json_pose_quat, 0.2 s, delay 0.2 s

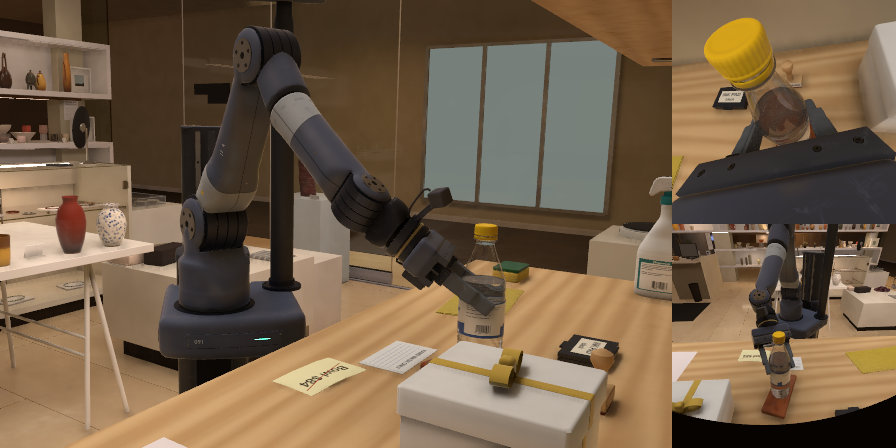R 546 366 1037, 38 73 -57, 89 -46 0, 59. Camera 1355 -24 1276, -97 21 -15, 21 98 2
{"arm": {"position": [0.546, 0.366, 1.037], "rotation": [0.240, -0.758, -0.460, -0.396], "gripper": 0.059}}

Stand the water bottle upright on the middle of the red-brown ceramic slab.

{"arm": {"position": [0.546, 0.365, 1.037], "gripper": 0.079}}
